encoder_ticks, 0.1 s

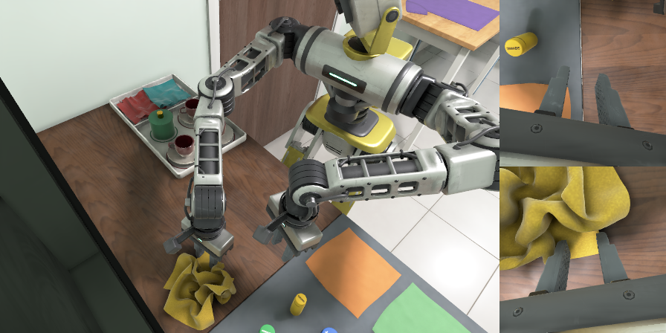R joints 85 1 -92 44 84 -81 42, 588 -27 15, 9 0 -100, 2 -100 0, 31. L joints 116 26 -118 86 113 -73 29, 508 117 129, 8 -3 -100, -40 -92 0, 31. Torso joints 306. Base. Camera 813 236 750, -53 -38 -76, -63 78 5
3010,2063,1000,2552,3006,1131,2529,31,3369,2339,706,3027,3329,1222,2374,31,306,0,0,2048

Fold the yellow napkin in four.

3004,2060,1000,2543,3004,1136,2525,31,3368,2338,706,3025,3329,1222,2373,31,306,0,0,2048
